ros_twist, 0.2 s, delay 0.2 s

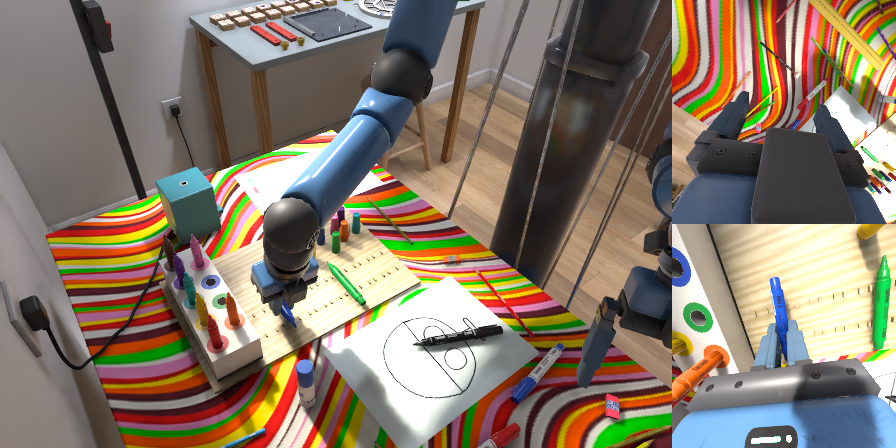R 559 -205 46, -4 -22 -97, -95 32 -3, 14. L 508 281 249, 34 9 -94, 26 -97 0, 94. Base. Camera 905 205 711, -57 -47 -67, -64 77 0

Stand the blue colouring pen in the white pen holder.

right_twist: {linear: {x: 0.002, y: -0.056, z: 0.081}, angular: {x: 0.42, y: -0.45, z: -0.31}}
right_gripper: {position: 0.000}
left_twist: {linear: {x: 0.000, y: 0.000, z: 0.000}, angular: {x: 0.00, y: 0.00, z: 0.00}}
left_gripper: {position: 0.094}
cmd_vel: {linear: {x: 0.000, y: 0.000}, angular: {z: 0.00}}
